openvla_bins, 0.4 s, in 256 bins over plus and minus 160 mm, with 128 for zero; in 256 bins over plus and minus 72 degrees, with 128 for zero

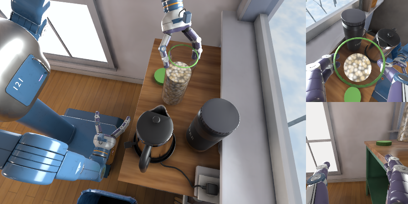R -185 71 761, 19 -86 47, 98 17 -8, 126, tips 0 -76 146, 12 74 146, -12 74 147. L 98 -145 555, 24 91 35, -93 31 -18, 90, tips 0 58 145, 12 -50 147, -12 -49 147. Camera 722, 0 -45 -89

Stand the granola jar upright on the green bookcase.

128 128 128 128 128 128 255 128 128 128 128 128 128 128 128 128 191 128 132 129 116 110 152 128 128 128 128 128 128 128 128 128
